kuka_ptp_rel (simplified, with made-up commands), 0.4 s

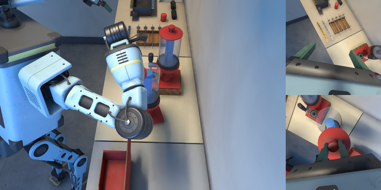R joints 102 87 -52 140 -78 105 63, 302 -369 379, 30 -5 -95, -17 -98 0, 31. L joints 118 24 -86 101 -111 89 76, 546 65 384, 59 0 -81, -1 -100 0, 110. Torso joints 488. Base. Camera -262 -895 1106, 50 42 -76, 65 -76 1

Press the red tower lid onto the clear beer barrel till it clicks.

R: PTP_REL {A1 0.07, A2 -5.52, A3 -6.30, A4 -8.37, A5 -7.49, A6 -1.41, A7 -4.17}
R: GRIP(0.4)
L: PTP_REL {A1 -0.31, A2 0.02, A3 -0.15, A4 0.01, A5 -0.09, A6 -0.16, A7 0.05}
SET_torso({t1 1.2})
